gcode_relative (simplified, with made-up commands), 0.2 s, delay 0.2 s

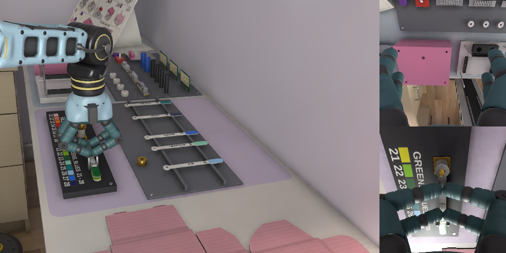R 367 -325 800, 0 0 -100, 100 -2 0, 0, tips 19 -8 108, 19 8 109, -19 7 109, -19 -8 109. L 498 246 1023, 0 0 -100, 0 -100 0, 112, tips 19 66 131, 19 -66 131, -19 -66 131, -19 66 131. Base. Camera 243 -1046 1216, 38 82 -43, 92 -38 8

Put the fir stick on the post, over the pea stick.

T1 G91 G1 X0.0 Y0.0 Z0.0 A0.0 B0.0 C0.0 S4.6
T1 M100 (thumb) 0.0 -5.0 0.2
T1 M100 (index) 0.0 4.0 1.0
T1 M100 (middle) 0.0 5.3 0.5
T1 M100 (ring) 0.0 -4.8 1.1
